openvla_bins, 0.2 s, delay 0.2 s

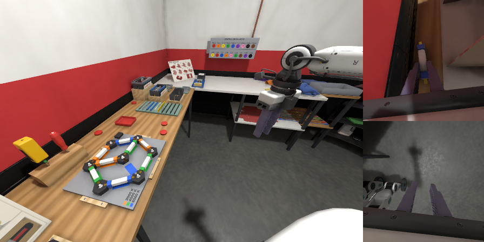R 313 43 473, 0 82 57, 93 -21 30, 35. L -780 488 184, -6 27 96, 99 16 1, 20. Base. Head -26 34. Camera 544, 0 -83 -56

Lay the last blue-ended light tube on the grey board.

128 128 128 128 128 128 69 130 127 93 128 128 128 17 128 128 128 128 128
